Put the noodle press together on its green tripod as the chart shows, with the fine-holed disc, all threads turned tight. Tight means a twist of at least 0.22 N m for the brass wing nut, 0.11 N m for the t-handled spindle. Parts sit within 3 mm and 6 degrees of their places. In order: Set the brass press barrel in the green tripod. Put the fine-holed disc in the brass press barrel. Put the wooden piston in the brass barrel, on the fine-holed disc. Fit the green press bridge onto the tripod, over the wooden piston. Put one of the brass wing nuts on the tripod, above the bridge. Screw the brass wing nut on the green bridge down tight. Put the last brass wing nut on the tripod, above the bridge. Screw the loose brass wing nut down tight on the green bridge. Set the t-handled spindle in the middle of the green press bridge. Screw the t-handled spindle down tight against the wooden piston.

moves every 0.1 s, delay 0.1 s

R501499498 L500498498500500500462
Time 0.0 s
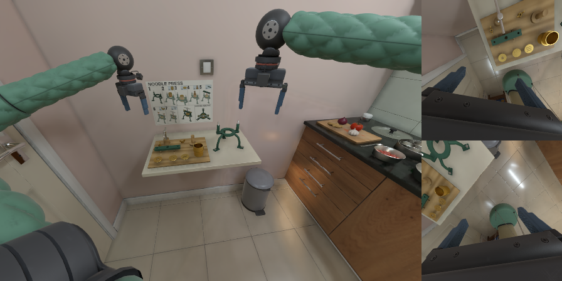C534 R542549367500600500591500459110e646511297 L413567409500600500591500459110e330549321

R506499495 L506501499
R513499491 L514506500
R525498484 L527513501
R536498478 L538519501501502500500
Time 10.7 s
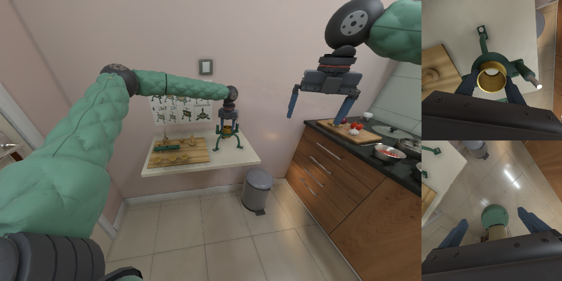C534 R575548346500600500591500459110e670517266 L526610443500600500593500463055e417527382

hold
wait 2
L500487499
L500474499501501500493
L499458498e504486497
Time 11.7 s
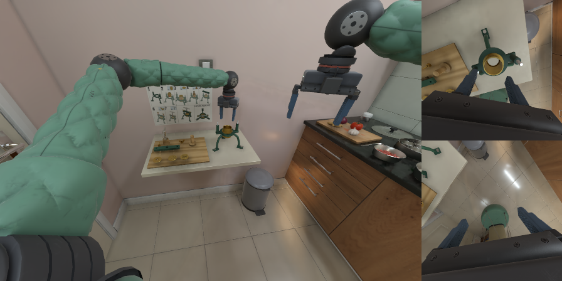C534 R575548346500600500591500459110e670517266 L524590442500600500592500461061e414518379

L464499482500504500500e471506493
L458514478499505500500e464512492
L455519477499505500500e461515490
L453522476500505500500e459518488
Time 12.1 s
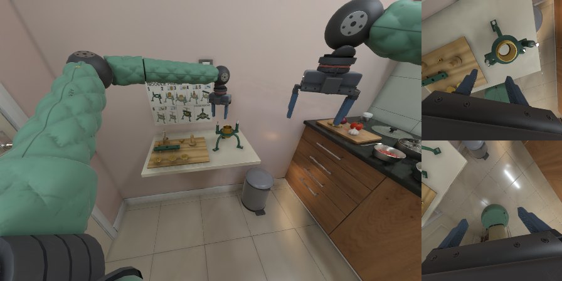C534 R575548346500600500591500459110e670517267 L511587435500600500589500455061e399518374

L453522475500505500500e459519486
L455521475500505500500e462518485
R501499498 L455522475499505501500e462519483
L454522475500505501500e464520482
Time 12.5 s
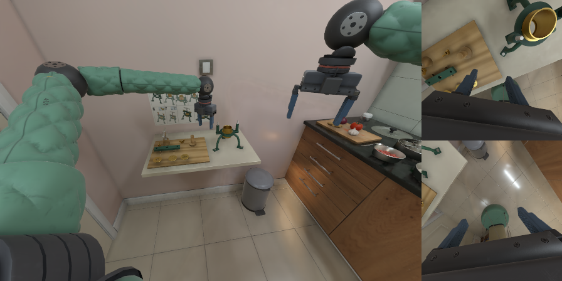C534 R575548346500600500591500459110e670517267 L491597425501600501586500449061e379525366

L455522476500505500500e464521480
L455523476500505500500e464522478
L456523477500505500500e466523477
L456525477500505500500e467523475
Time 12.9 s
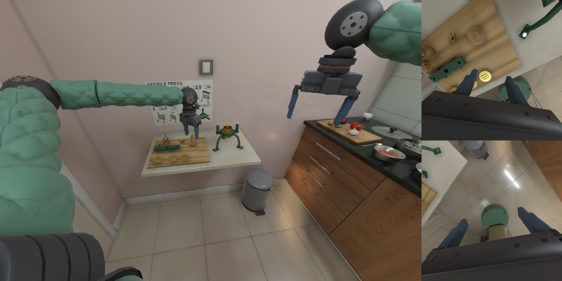C534 R576548346500600500591500459110e671518267 L472607416500600501582500442061e361534356

L456527476499505501500
L459528478499504501500
L464529481500503500500
L475526486
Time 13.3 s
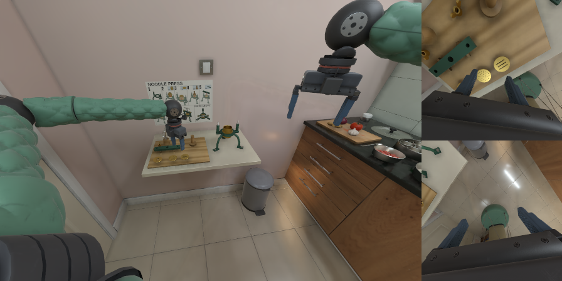C534 R576548346500600500591500459110e671518267 L454619407500600500578500437061e346544343

L486520491e494515494
L496509496e501508502
hold
hold
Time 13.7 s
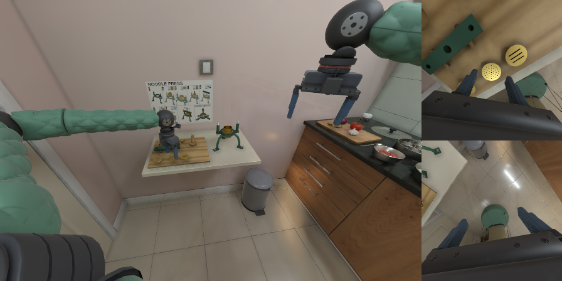C534 R576548346500600500591500459110e671518267 L447628403500600500577500436061e340551337

hold
L500504499
L500510499
L500511499
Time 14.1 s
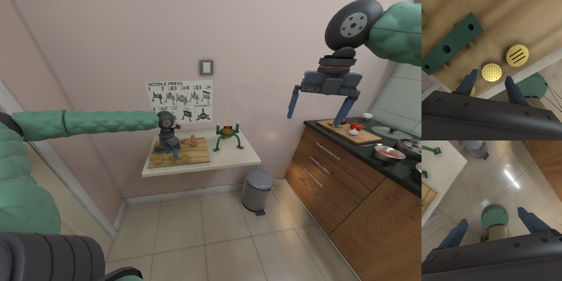C534 R576548346500600500591500459110e671518267 L446630403500600500577500436061e340551337

L501508499
L501503499
hold
hold
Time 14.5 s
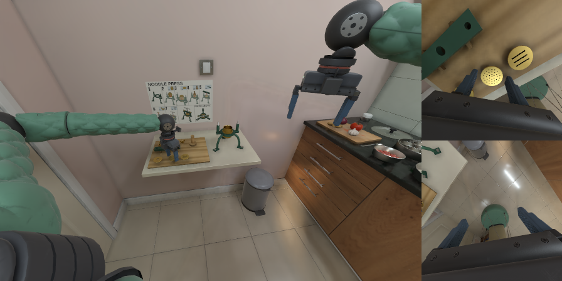C534 R576548346500600500591500459110e671518267 L447633403500600500577500436061e341552338

hold
L500498499500500500460
L500498499500500500460
L500498499500500501460
L500498499500500501490
L501498499500500500490
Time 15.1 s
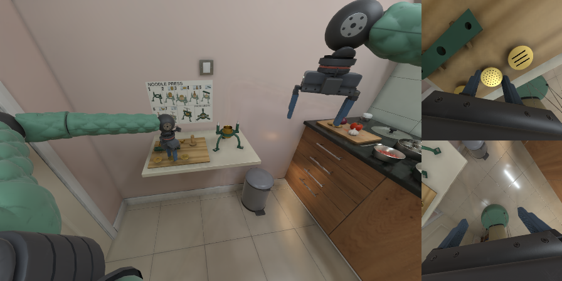C534 R576548346500600500591500459110e671518267 L446633403500600500577500436046e341552338

L501498498500500500490
hold
hold
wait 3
L504489501
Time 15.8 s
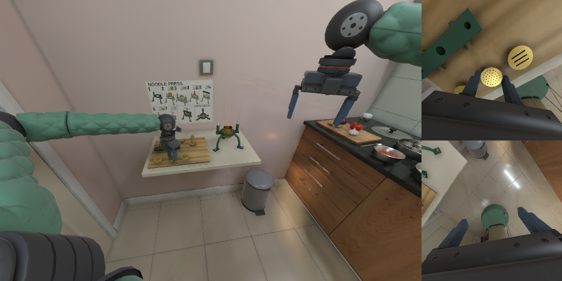C534 R576548346500600500591500459110e671518267 L447633403500600500577500436046e341552338

L510479504
L522469510500501500500
L533465515500502500500e527480529
L540465518500502500500e536476535
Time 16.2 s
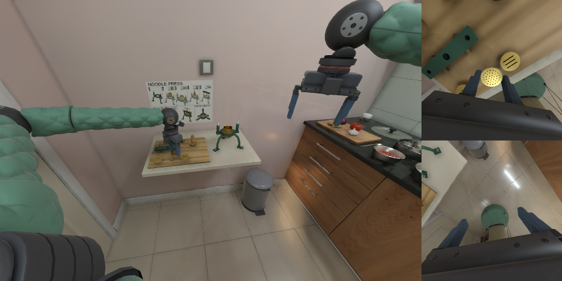C534 R576548346500600500591500459110e671518267 L453624406500600500576500435046e344550341

L543467520501503500500e537476534
L542469520501503500500e538478532
L542469520500503500500e542478532
L543469520500503500500
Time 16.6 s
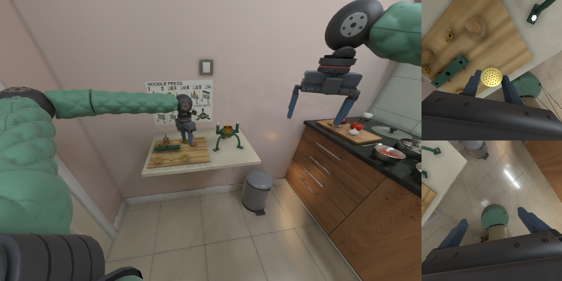C534 R576548346500600500591500459110e671518267 L470611415500600500573500432046e357540354

L544470520500503500500
L544471520501503500500
L544471520501503499500e546483525
L545471520501503499500e549483524
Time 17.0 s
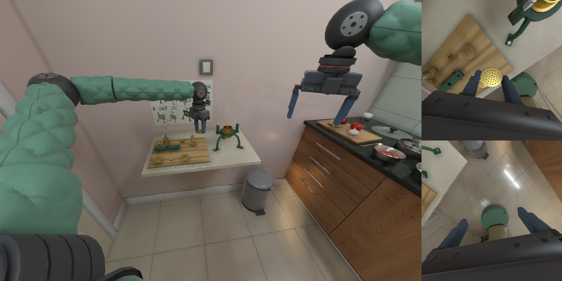C534 R576548346500600500591500459110e670517267 L488600424499600500570500429046e374532365

L545472521500503500500e551484523
L546476522500503500500
L547481522501503500500
L549490522501503500500
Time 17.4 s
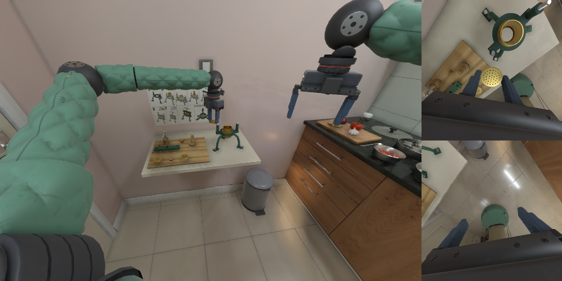C534 R575548346500600500591500459110e670517267 L507590433500600499567500426046e392524373

L547500522501503500500e558501520
L538516518e549508517
L527528512501502500500e537515514
L513530506e522518510
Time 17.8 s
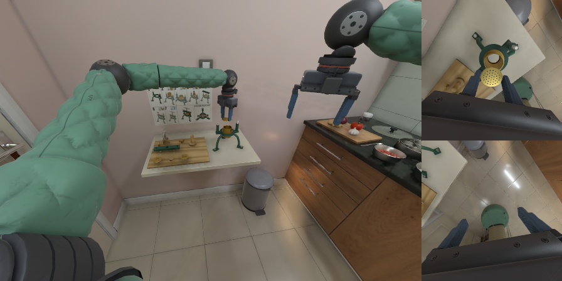C534 R575548346500600500591500459110e670517267 L523591441499600500565500424046e412524380

L505523502e514515507
L500511499e508510504
hold
hold
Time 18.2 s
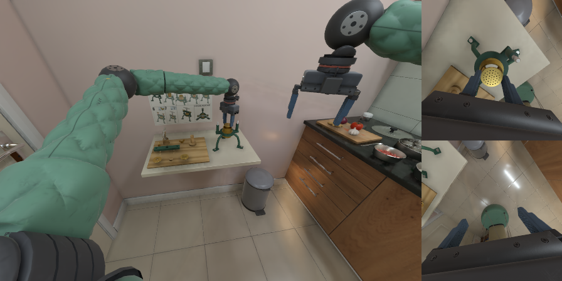C534 R575548346500600500591500459110e670517266 L527601443500600500564501423046e416528382

hold
L500502499
L500506500
L500507500
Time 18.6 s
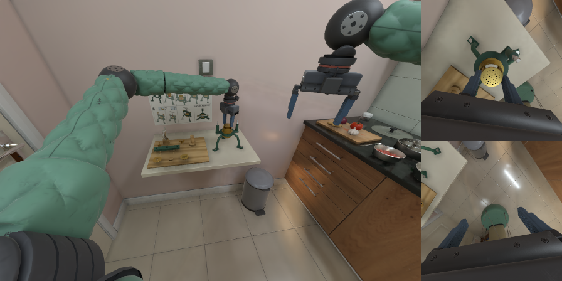C534 R575548346500600500591500459110e670517267 L526602443500600500564501423046e416528382

L500505499
L500502498
L500500498
L500499499
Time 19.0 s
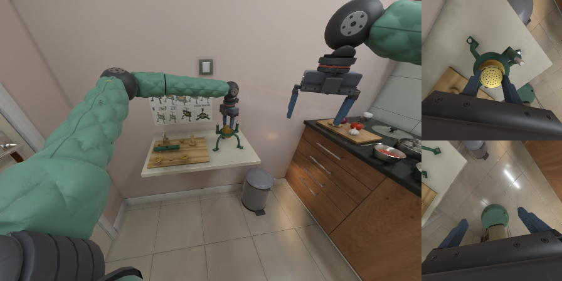C534 R575548346500600500591500459110e670517266 L526605443500600500564501423046e416530382

hold
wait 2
L500498498500500500512
hold
hold
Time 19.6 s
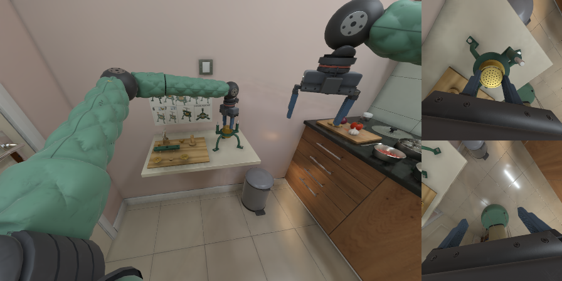C534 R575548346500600500591500459110e670517266 L526605443500600500564500423046e416530382

L500498499
hold
hold
hold
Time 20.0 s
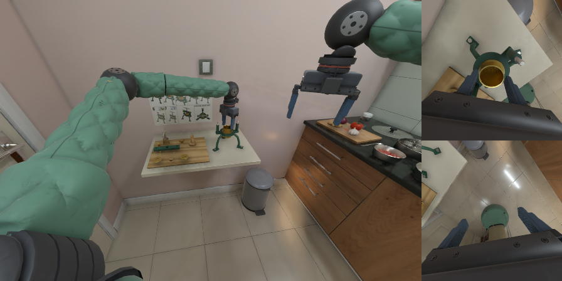C534 R575548346500600500591500459110e670517266 L526605443500600500564500423058e416530382

hold
L499488499
L497476499500500500480e506494500
L486464498500501500500e495489496
L473463496500502500500e484492494
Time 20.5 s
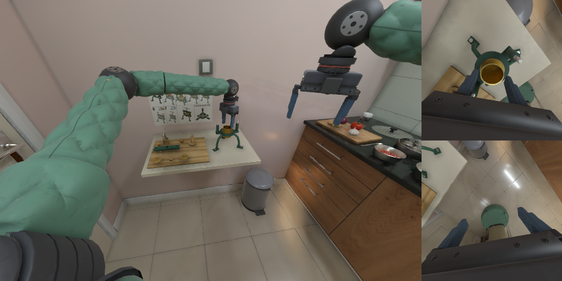C534 R575548346500600500591500459110e670517266 L526602443500600500564500423058e415528382

L458471496500504500500e471497491
L450485496499505500500e465502489
L445495497499504500500e462507488
L446503496500504500500e463511488
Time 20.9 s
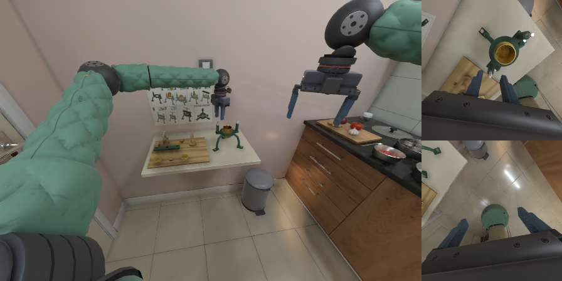C534 R575548346500600500591500459110e670517267 L510590442500600500560500420038e401524377

L446508496500505500500e463513487
L447512495500505500500e464514486
L450518495500504500500e468517487
L454526495500504501500e472519488
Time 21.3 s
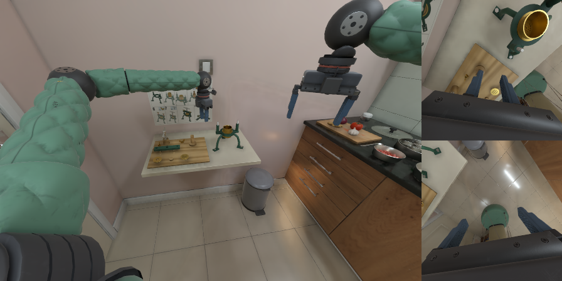C534 R575548346500600500591500459110e670517266 L488593441500600500555500416038e383529369

L464535497500504501500e481521493
L476538498500503500500e489518497
L486534498500502500500
L495523498
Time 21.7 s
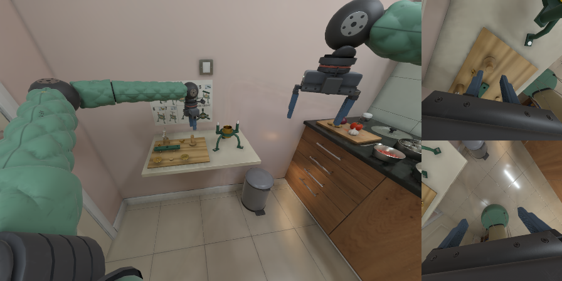C534 R576548346500600500591500459110e671518267 L473607440500600500550500413038e372536364

L499510498
hold
hold
hold
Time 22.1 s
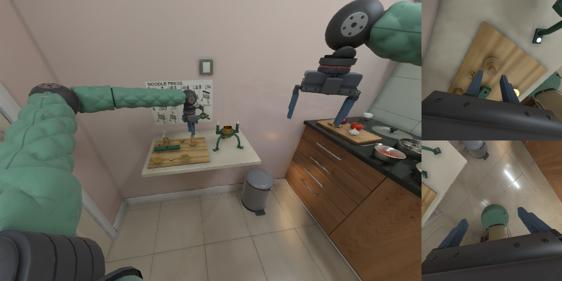C534 R576548346500600500591500459110e671518266 L471614440500600500549500413038e370539364

L501498499
hold
L502498499
hold
hold
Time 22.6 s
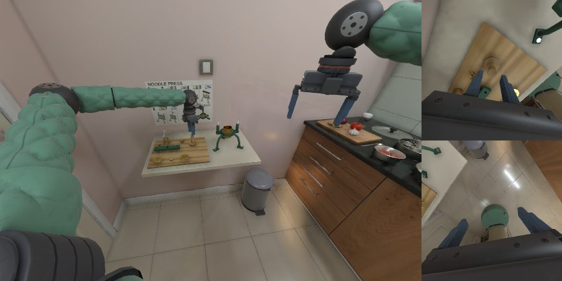C534 R576548346500600500591500459110e671518266 L471614440500600500549500413038e371539364

hold
L500507499
L500515499
L500517498
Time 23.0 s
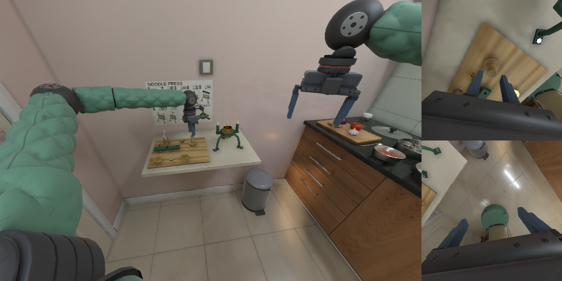C534 R576548346500600500591500459110e671518267 L471616440500600500549500413038e371539364

L501511498
L501505498
hold
L500498499
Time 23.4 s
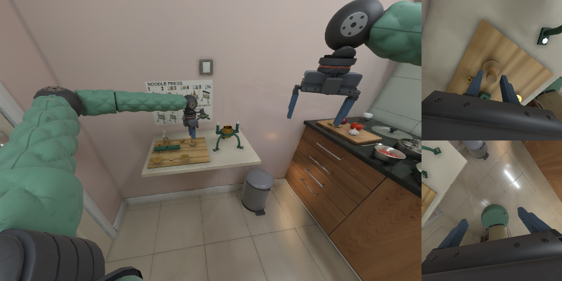C534 R576548346500600500591500459110e671517266 L471621440500600500549500413038e371542365

L500498499500500500462
hold
hold
hold
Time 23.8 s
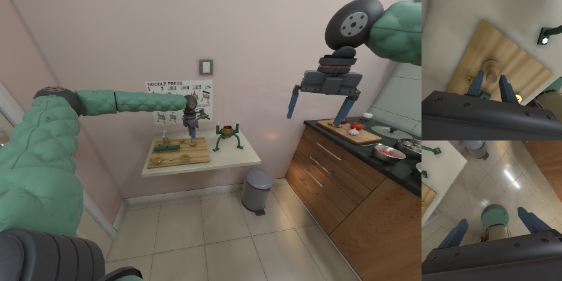C534 R576548346500600500591500459110e671518266 L471621440500600500549500413023e371542365

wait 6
L499497498
hold
hold
L501498499
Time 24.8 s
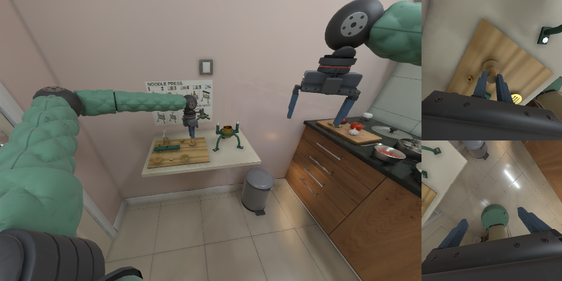C534 R576548346500600500591500459110e671518266 L471621440500600500549500413020e371542365

hold
L501496499
L500487499e506494503
L501475499
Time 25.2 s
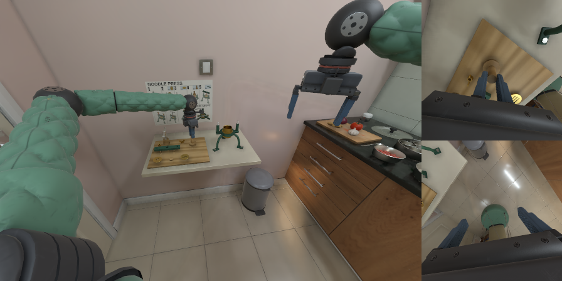C534 R576548346500600500591500459110e671517266 L471620440500600500549500413020e371542365

L505458498500501500500
L509449498500502501500e511484504
L515444500500503501500e517480507
L522444500500504500500e523479510
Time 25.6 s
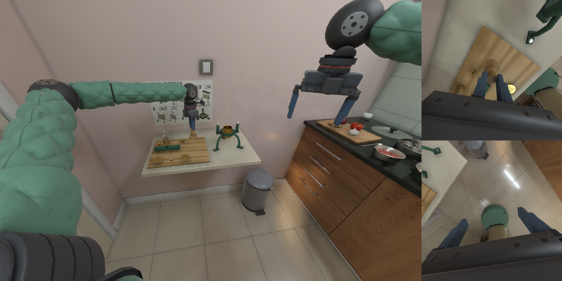C534 R576548346500600500591500459110e671517266 L473606440500600500548500412020e371536364

L530450500500504500500e528481513
L536457501500504500500e535482516
L544462501500504500500e541482518
L548469501500504500500e545485519
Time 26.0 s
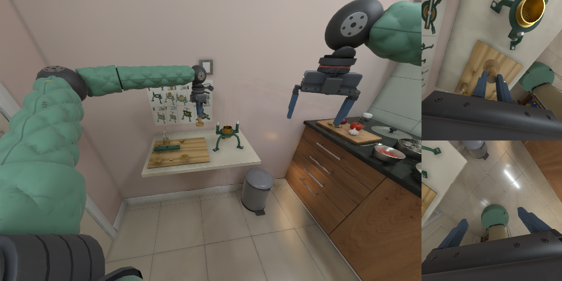C534 R576548346500600500591500459110e671517266 L486584441500600500542500409020e380527368

L553475501500504500500e550487520
L555481501501504500500e553490520
L555490501501504500500e554494519
L554498501500504500500e554498518
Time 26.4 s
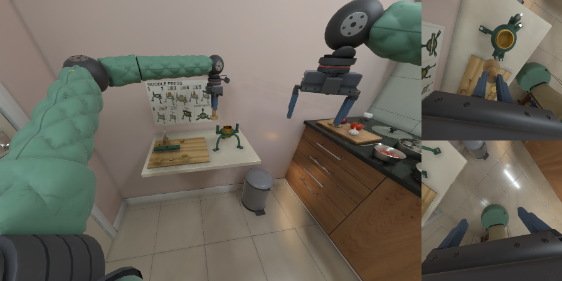C534 R575548346500600500591500459110e670517266 L508575442500600500537500407020e398520374

L546513501500503500500e547506516
L536526500501502500500e538513514
L519530500e524516511
L507522499500501499500e514514508
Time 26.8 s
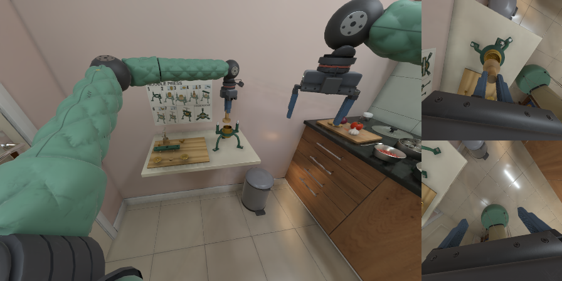C534 R575548346500600500591500459110e670517267 L525582443499600500533500406020e414520379

L501511498
hold
L500498499
hold
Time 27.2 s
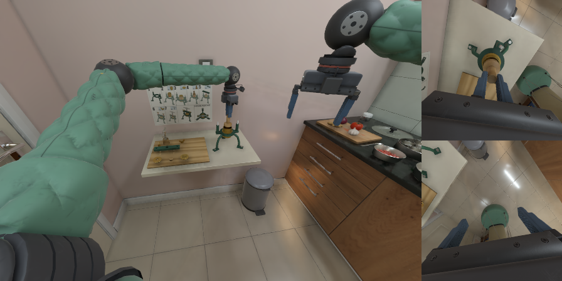C534 R575548346500600500591500459110e670517266 L526587442500600500533500405020e415523380

hold
hold
L500501498
L499504498
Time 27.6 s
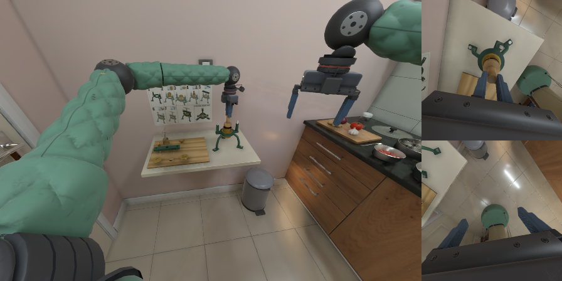C534 R575548346500600500591500459110e670517266 L526587443500600500533500405020e415523381

L499505499
L500504499
L501504499
L500505498
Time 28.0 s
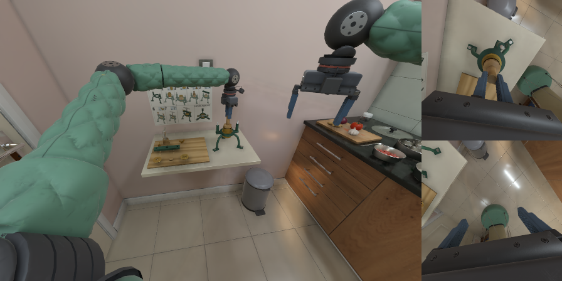C534 R575548346500600500591500459110e670517266 L526590443500600500533500405020e415525381

L500511498
L500517499
L500522499e509512505
L500522499
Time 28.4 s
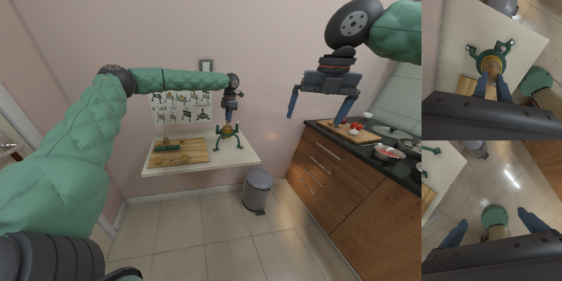C534 R575548346500600500591500459110e670517267 L526596443500600500533500405020e415527382

L500519498
L500513499
L500507499
L500503499
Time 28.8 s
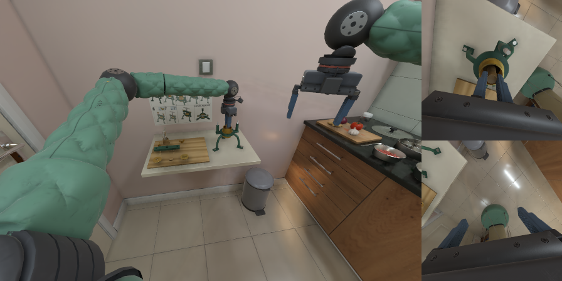C534 R575548346500600500591500459110e670517266 L526604443500600499533500405020e415530382

hold
L500499499
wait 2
L500498498501500500524
hold
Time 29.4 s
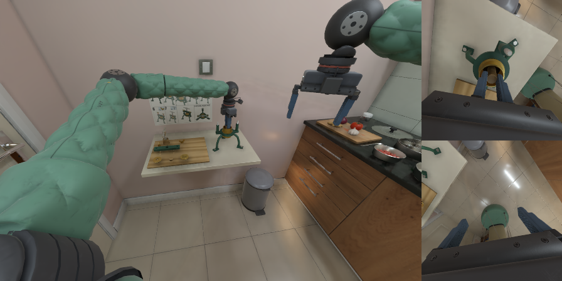C534 R575548346500600500591500459110e670517266 L526605443500600500533500405020e415531383

hold
hold
hold
hold
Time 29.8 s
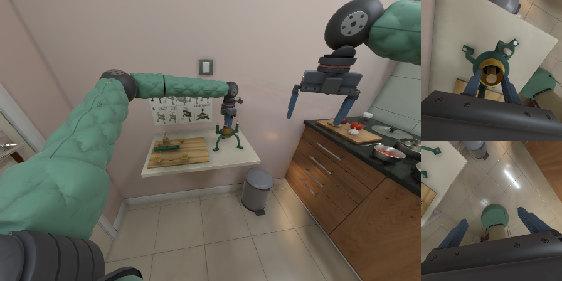C534 R575548346500600500591500459110e670517266 L526605443500600500533500405044e415531382

L499488499
L496478498e505494500
L482476495e493493497
L466482492500501500500e477497493
L453492490500502500500e465503490
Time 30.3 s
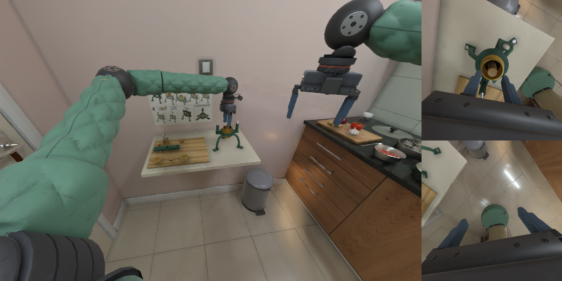C534 R575548346500600500591500459110e670517266 L523599442500600500533500405044e412528381

L447500489500503500500
L443508488499503500500
L446510488499504500500e461513486
L447512488500504501500e462512484
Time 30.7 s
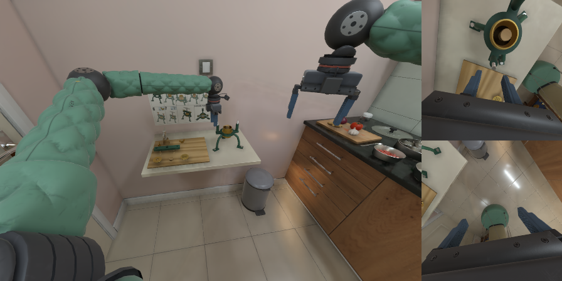C534 R575548346500600500591500459110e670517267 L502598438500600500529500404044e392530375

L446513488500503501500e461514482
L446514488500503500500e461515480
L445515488500504500500
L446516488500504500500
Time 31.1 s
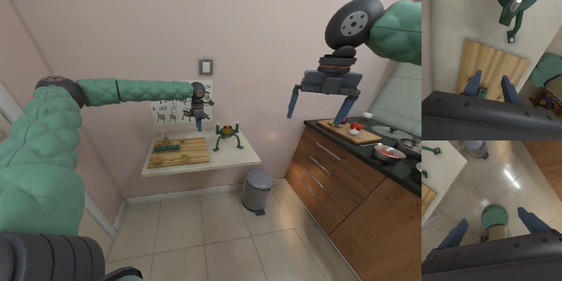C534 R575548346500600500591500459110e670517266 L483603434500600500525500403044e373535365

L448517488500503501500
L448518488500503501500
L450519489500503500500e472515477
L453522490500503500500e474514477
